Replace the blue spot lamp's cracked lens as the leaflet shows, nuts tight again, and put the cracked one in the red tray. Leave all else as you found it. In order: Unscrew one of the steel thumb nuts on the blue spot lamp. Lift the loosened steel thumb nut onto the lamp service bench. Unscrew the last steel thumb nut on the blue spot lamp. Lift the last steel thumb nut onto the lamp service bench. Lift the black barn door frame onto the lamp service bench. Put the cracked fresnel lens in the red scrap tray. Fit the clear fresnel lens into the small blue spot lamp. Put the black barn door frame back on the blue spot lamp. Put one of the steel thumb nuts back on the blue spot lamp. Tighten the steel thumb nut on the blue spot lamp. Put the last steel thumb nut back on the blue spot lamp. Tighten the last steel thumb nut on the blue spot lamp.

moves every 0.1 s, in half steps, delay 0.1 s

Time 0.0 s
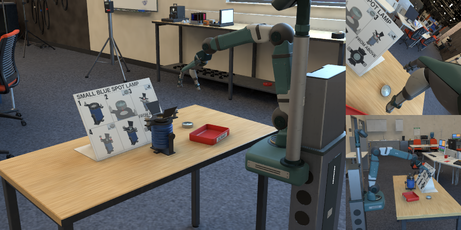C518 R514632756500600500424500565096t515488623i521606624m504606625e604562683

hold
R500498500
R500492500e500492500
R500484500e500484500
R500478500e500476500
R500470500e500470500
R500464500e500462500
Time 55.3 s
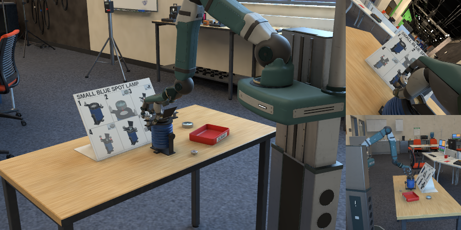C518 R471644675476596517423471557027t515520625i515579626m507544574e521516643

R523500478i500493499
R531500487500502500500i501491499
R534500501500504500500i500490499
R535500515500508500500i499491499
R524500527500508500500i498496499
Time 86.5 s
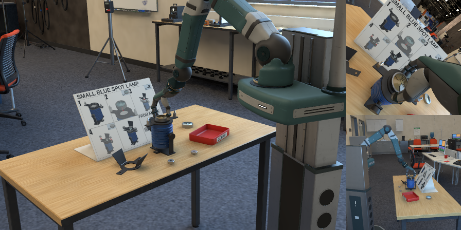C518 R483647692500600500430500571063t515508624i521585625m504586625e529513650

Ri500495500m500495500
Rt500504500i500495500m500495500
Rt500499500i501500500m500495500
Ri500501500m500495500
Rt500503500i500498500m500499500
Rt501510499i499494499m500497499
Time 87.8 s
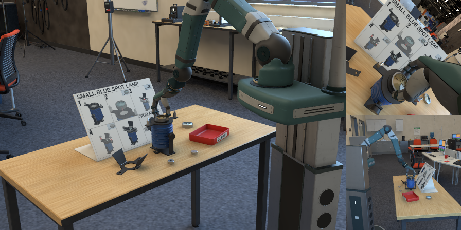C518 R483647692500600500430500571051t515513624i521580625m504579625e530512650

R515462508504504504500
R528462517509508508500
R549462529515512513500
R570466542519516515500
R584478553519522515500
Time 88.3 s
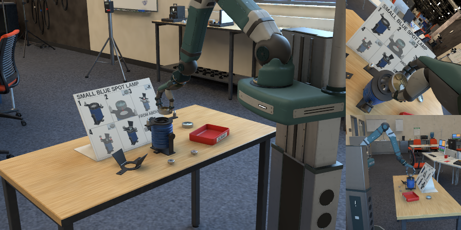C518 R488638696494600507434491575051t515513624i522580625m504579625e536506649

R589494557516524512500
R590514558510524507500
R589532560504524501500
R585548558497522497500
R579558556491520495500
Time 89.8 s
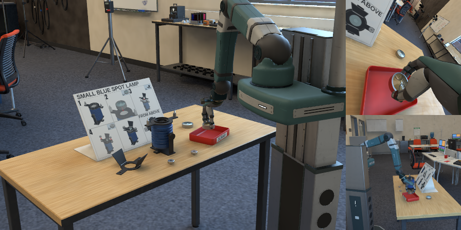C518 R536669728500600500472500596051t515513624i522580625m504579625e555532677

R506516503500500500500
R512534505500502500500
R510544504
R504546501
R501538499
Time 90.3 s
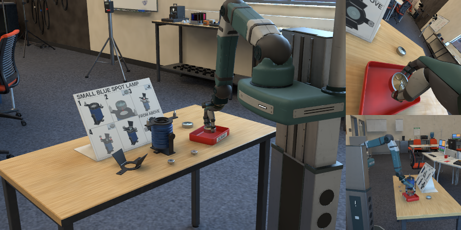C518 R538676729500600500473500596051t515513624i522580625m504579625e556540680

R501526499t501512499i499492499m500496499
R500514500t500504500i500497500m500499500
Rt500499500i500501500m500501500
Rt500497500i500503500m500503500
Rt500495500i500505500m500505500
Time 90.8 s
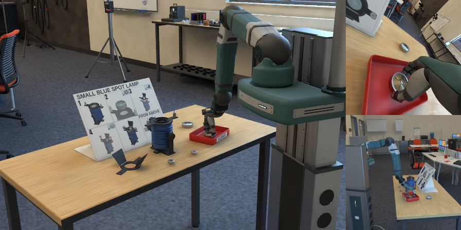C518 R538681729500600500473500596054t515511624i521581625m504580626e555543681

Rt500495500i500506500m500507500
Rt500497500i500504500m500505500
R500496500m500502500
R500474500t500501500
R500450500
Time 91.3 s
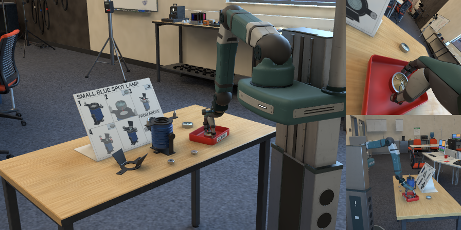C518 R538680728500600500473500596065t515507624i521586625m504586626e555541680

R497446506
R491458513503498500500t500496500i500504500m500504500
R479480532
R466496553501496501500
R451506572500496500500
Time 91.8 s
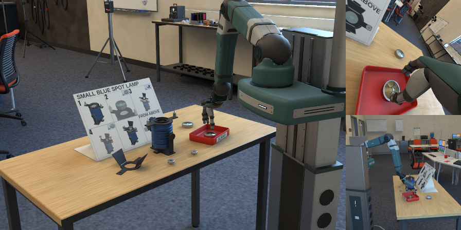C518 R535670732500600502472498596069t515505625i521589625m504589626e555534678

R442506585500494500500
R439506591500494500500
R440508592500496500500
R439508591500496500500
R442510585500496500500
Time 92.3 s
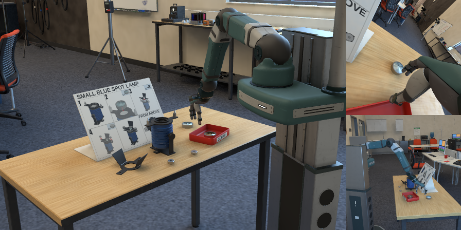C518 R521672754500600501467499594072t515504624i521590625m504590626e551548680

R459520560500498500500
R477530534
R491522513
hold
hold
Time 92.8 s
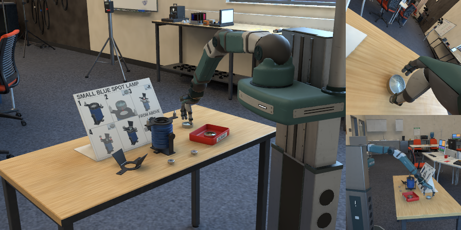C518 R512677768500600499465501594072t515504624i521590625m504590626e548566681

hold
R501510501
R503520503t500503500i500496500m500497500
R503524503t500504500i500497500m500498500
R501522501t500503500i500497500m500497500
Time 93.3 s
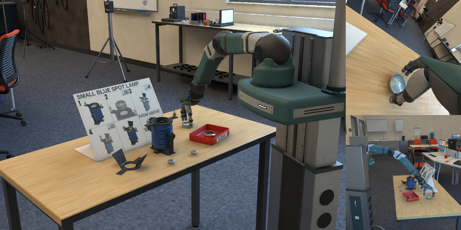C518 R512680769500600500465500594069t515505624i521588625m504589626e549570681

R501512501t500505500i500497500
Rt501500500i500499500m500500499
Rt501500500m500499500
Rt500504500i500495500m500495500
hold
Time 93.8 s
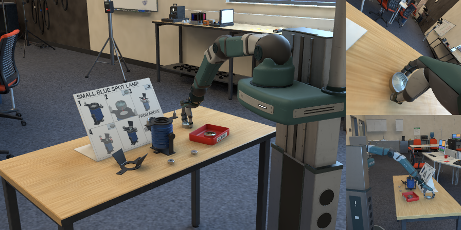C518 R512682769500600500465500594064t516508625i521586625m504587625e549572680

Ri500495500m500495500
Rt500504500i500495500m500495500
Rt500499500i499500500m500495500
Rm500495500
Rt500501500i500499500m500500499
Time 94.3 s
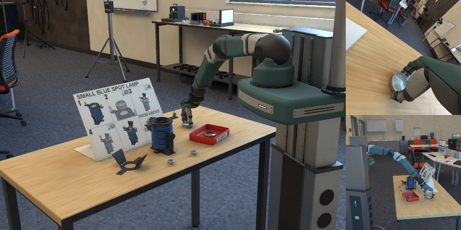C518 R512682769500600500466500594055t515511625i521581625m504579626e549572680

Rt500508500i500495500m500499500
Rt501515498i500491499m500498499
Rt501518498i500489499m500495499
Rt501516498
Rt501516498i500488498m500493499
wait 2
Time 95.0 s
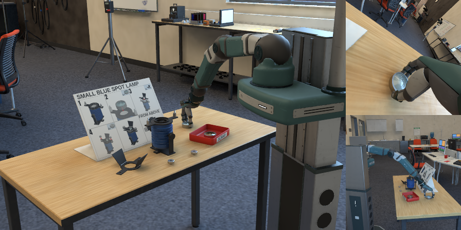C518 R512682769500600500466500594051t515513624i521580625m504579625e549572680

R497480497i499489499
R494460492501498501500
R485450475504496501500
R475450456506494503500
R465446441509490502500
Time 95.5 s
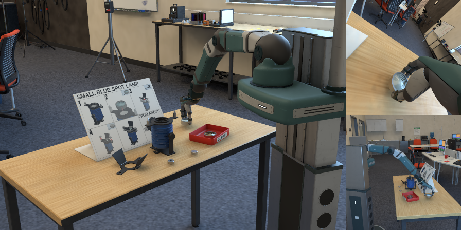C518 R510674765499600503464497593051t515513624i521579625m504578625e547558680

R460444431510490504500
R458442424509488505500
R458442424507488504500
R457444423507488504500
R458444421507488504500
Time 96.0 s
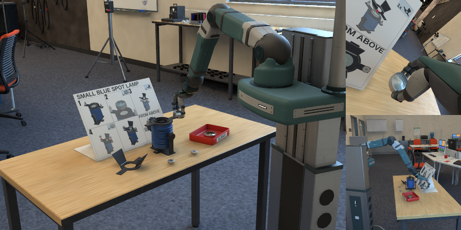C518 R499659747494599511455487588051t515512624i521579625m504578625e541535672

R458446418504486504500
R459448417503486503500
R461450415501486501500
R462454414500486500500
R465458411496486499500
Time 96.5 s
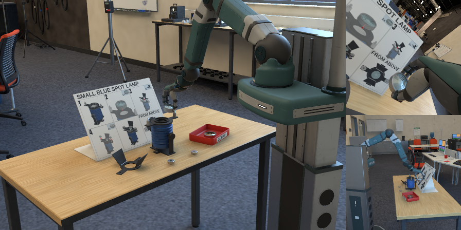C518 R490646727490598515445482582051t515512624i521579625m504578625e537522663

R468462408493486496500
R473468405490484493500
R479478405488484489500
R485492416485486487500
R491508430485490487500
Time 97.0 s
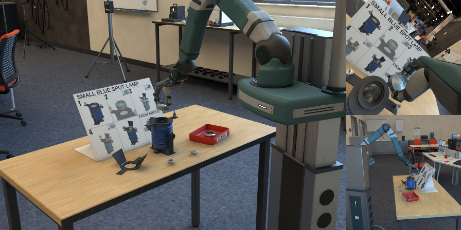C518 R483636701494600507433491573051t515512624i521579625m504578625e534507649

R494526456490494491500
R496536480494498495500
R498526493
hold
R499500499
